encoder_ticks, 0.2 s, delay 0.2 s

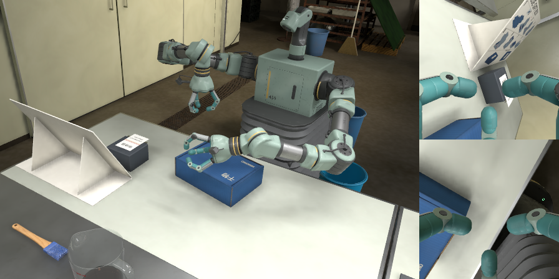R joints 103 46 -78 120 -119 130 30, 400 -204 189, 0 0 -100, -100 0 0, 41, tips 0 -28 132, 25 14 133, -25 14 133. L joints 71 25 -62 82 -103 40 -25, 677 -40 180, 46 -84 -29, 20 -23 95, 30, tips 0 23 132, 19 -12 133, -20 -11 132. Torso joints 261. Base. Camera 1439 616 803, -70 -52 -49, -61 79 4
3217,2572,1164,3413,697,3533,2388,41,0,-28,132,25,14,133,-25,14,133,2853,2332,1341,2986,879,2504,1761,30,0,23,132,19,-12,133,-20,-11,132,261,0,0,2048

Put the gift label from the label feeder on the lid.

3217,2571,1164,3412,697,3533,2388,41,0,-29,132,25,15,133,-25,15,133,2782,2316,1393,2980,933,2421,1689,30,0,23,132,20,-12,133,-20,-12,132,261,0,0,2048
